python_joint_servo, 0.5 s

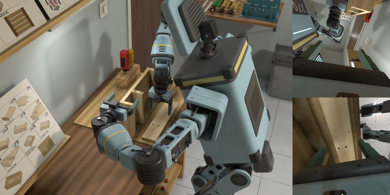R joints 137 13 -126 128 -89 53 19, 320 -60 95, 1 0 -100, -100 2 -1, 94. L joints 119 83 -103 119 1 55 82, 384 215 332, -2 -100 -1, 100 -2 0, 105. Torso joints 437. Base. Camera -193 1407 1281, 30 -76 -58, -93 -37 0
right.servo_j([2.386, 0.227, -2.192, 2.240, -1.556, 0.924, 0.329])
right.gripper.move(0.094)
left.servo_j([2.070, 1.449, -1.796, 2.080, 0.023, 0.962, 1.426])
left.gripper.move(0.105)
torso.move(0.437)
base.move(0.000, 0.000, 0.000)

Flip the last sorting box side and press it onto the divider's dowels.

right.servo_j([2.347, 0.226, -2.236, 2.242, -1.634, 0.908, 0.357])
left.servo_j([2.069, 1.449, -1.796, 2.079, 0.024, 0.962, 1.425])
